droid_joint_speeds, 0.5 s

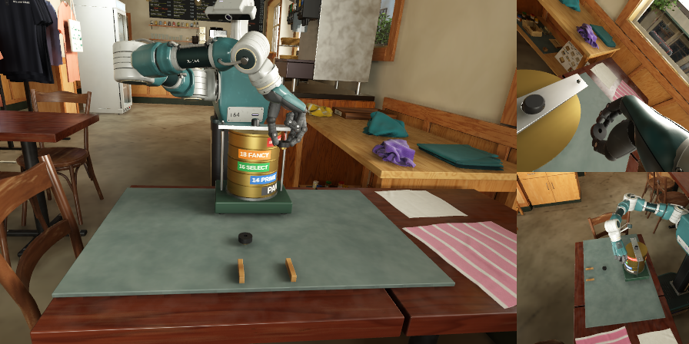R joints 104 33 -91 87 125 -69 -44, 530 9 227, 2 -1 -100, -9 100 -1, 24, tips 15 26 124, 24 65 126, 6 65 125, -10 43 56, -22 42 51. Torso joints 564. Base. Camera 1266 -282 412, -90 28 -33, 28 96 6

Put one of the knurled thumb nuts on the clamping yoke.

[0.28, 0.00, 0.13, 0.40, 0.07, 0.02, 0.52, 0.90, 0.000, 0.000, 0.000, 0.000, 0.000, 0.000, 0.000, 0.000, 0.000, 0.000, 0.000, 0.000, 0.000, 0.000, 0.000, -0.001, 0.000, 0.000, 0.000]
